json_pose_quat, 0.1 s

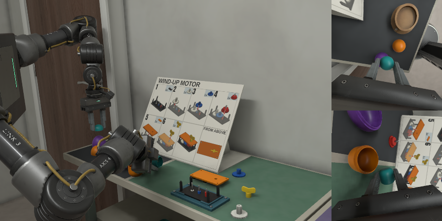R 547 -20 838, 45 69 -57, 22 53 82, 37. L 369 285 894, 0 0 -100, -86 -51 0, 38. Camera 404 -1105 1271, 17 96 -23, 98 -18 -6
{"right": {"position": [0.547, -0.020, 0.838], "rotation": [0.159, 0.208, 0.861, 0.437], "gripper": 0.037}, "left": {"position": [0.369, 0.285, 0.894], "rotation": [0.002, 0.868, -0.496, 0.001], "gripper": 0.038}}

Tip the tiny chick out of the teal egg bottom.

{"right": {"position": [0.550, -0.022, 0.834], "rotation": [0.090, 0.244, 0.846, 0.466], "gripper": 0.030}, "left": {"gripper": 0.032}}
